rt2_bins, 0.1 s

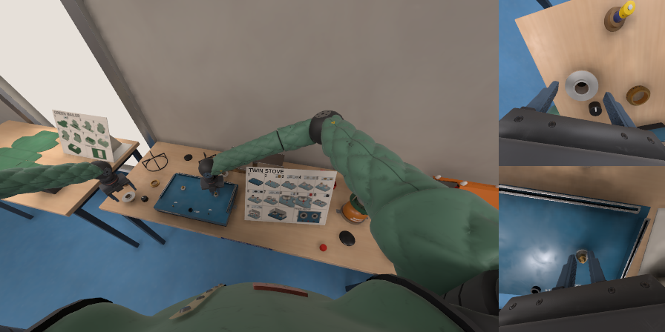R 637 150 80, 0 0 -100, 7 -100 0, 22. L 674 647 60, 1 -1 -100, 72 -69 1, 84. Base. Head -4 49. Camera 144 2 859, 65 -5 -76, -7 -100 1

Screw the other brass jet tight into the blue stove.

0 128 128 128 128 129 128 204 128 128 128 128 128 128 60 128 128 128 128 128
